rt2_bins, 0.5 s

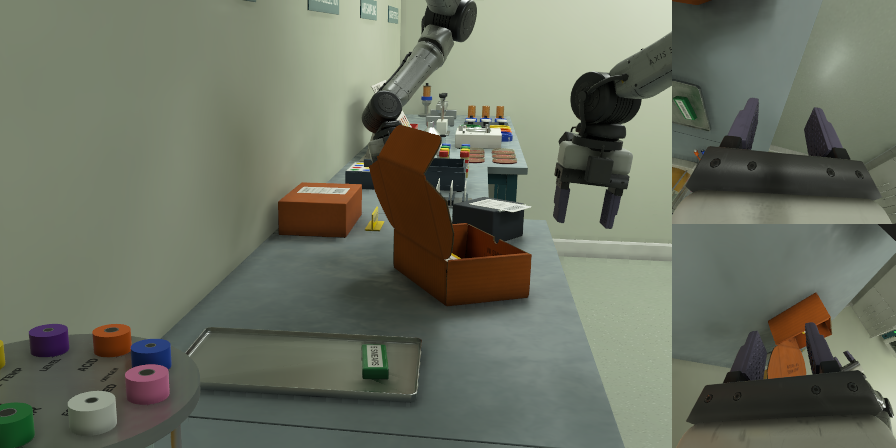R 33 -252 132, -4 59 -81, -92 28 25, 50. L -27 290 175, 10 -5 -99, -91 39 -11, 58. Base. Camera 683 1263 432, -31 -92 -23, -95 32 0

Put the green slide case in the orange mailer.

0 128 128 128 128 128 128 120 175 157 124 130 131 122 97 128 128 128
